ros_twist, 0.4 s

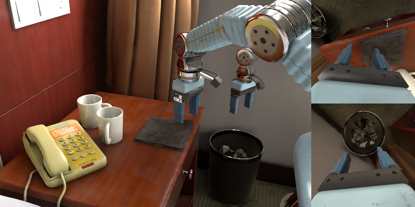R 381 -472 440, 0 -1 -100, 58 82 -1, 80. L 534 -127 555, 1 0 -100, 43 90 0, 62. Camera 364 702 1007, 28 -85 -44, -95 -32 1

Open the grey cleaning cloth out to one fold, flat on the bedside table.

right_twist: {linear: {x: 0.000, y: 0.000, z: 0.000}, angular: {x: 0.00, y: 0.00, z: 0.00}}
right_gripper: {position: 0.080}
left_twist: {linear: {x: 0.000, y: 0.002, z: -0.024}, angular: {x: 0.00, y: 0.02, z: 0.00}}
left_gripper: {position: 0.062}
